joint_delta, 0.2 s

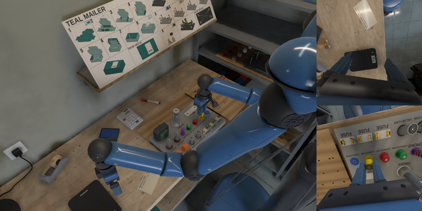R joints -16 2 99 0 -101 26, 435 -110 921, 0 0 -100, 17 99 0, 23. L joints 34 27 86 0 -114 26, 501 495 1046, 0 0 -100, -86 50 0, 94. Torso joints 816. Base. Camera 85 670 1880, 44 -52 -73, -80 -59 -7

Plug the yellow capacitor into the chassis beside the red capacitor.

R502499492500509498477 B500500500
